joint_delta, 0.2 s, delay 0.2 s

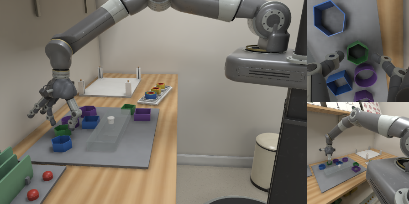R joints -19 71 22 55 -37 60 17, 707 376 63, 5 10 -99, 100 7 6, 63, tips 0 -45 176, 30 124 157, 0 42 178, -30 123 158. Torso joints 843. Camera -11 1010 472, 43 -83 -35, -89 -45 -1

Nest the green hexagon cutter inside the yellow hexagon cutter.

R497518497490502488503501t500500500i500500500m500500500r500502498
